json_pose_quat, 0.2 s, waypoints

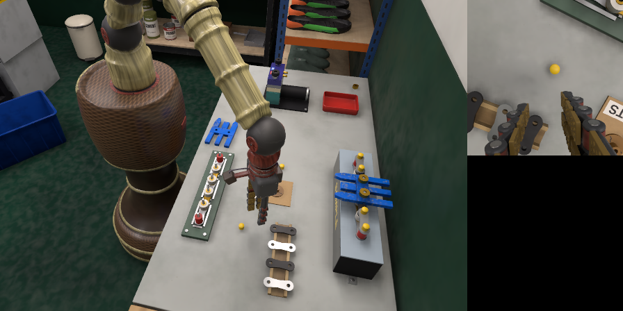R 549 -466 892, 0 0 -100, -41 91 0, 39. Base. Camera 562 -970 1623, -11 69 -72, 99 16 0
{"arm": {"position": [0.549, -0.466, 0.892], "rotation": [0.002, 0.207, -0.978, -0.001], "gripper": 0.039}, "base": [0.000, 0.000, 0.000]}

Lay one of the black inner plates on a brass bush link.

{"arm": {"position": [0.575, -0.465, 0.887], "rotation": [-0.002, 0.121, -0.993, -0.002]}}
